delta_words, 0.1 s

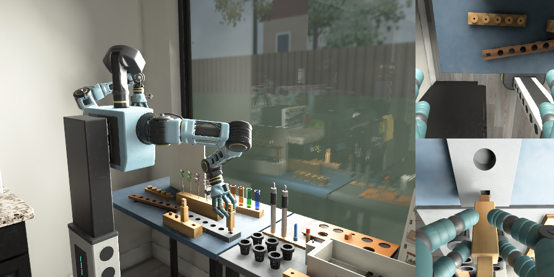R 73 568 1331, 29 91 -30, 71 0 70, 7, tips 19 -13 128, 19 10 128, -19 19 130, -19 -19 130. L -387 206 1857, 0 100 0, 71 0 -71, 112, tips 19 66 131, 19 -66 131, -19 -66 131, -19 66 131. Base. Camera 673, 0 18 98, 100 2 0

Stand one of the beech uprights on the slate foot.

R down 6 tipaway 0 close 2t500501500i500499500m500490497r500511497 L right 0 B500500500
